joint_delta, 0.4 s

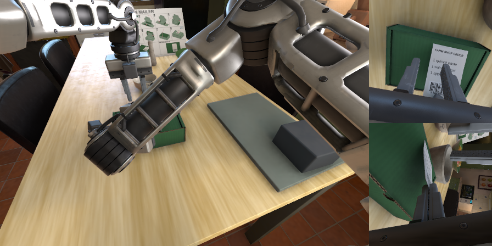R joints 108 -4 -121 107 50 -101 36, 481 -22 111, 85 -35 -40, 43 1 90, 0. L joints 111 -5 -126 43 -48 83 39, 563 13 136, 0 0 -100, 2 -100 0, 35. Torso joints 443. Base. Head -15 42. Camera 121 -22 398, 72 -19 -67, -26 -97 0

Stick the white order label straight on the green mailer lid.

R465484478501481489534500 L413436539408437497514500 B500500500
